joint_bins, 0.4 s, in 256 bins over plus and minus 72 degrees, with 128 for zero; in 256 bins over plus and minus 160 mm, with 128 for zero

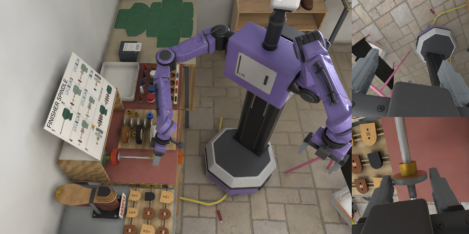R joints 84 29 81 77 47 78 -96, 649 -143 100, 37 -4 -93, -73 -63 -26, 57. L joints 162 -16 -48 88 61 -112 -8, 423 413 492, 0 0 -100, 0 -100 0, 94. Torso joints 793. Camera 1018 396 1347, -40 -42 -82, -69 73 -4

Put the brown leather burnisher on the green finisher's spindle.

133 131 128 137 128 134 131 155 128 128 128 128 128 128 128 255 128
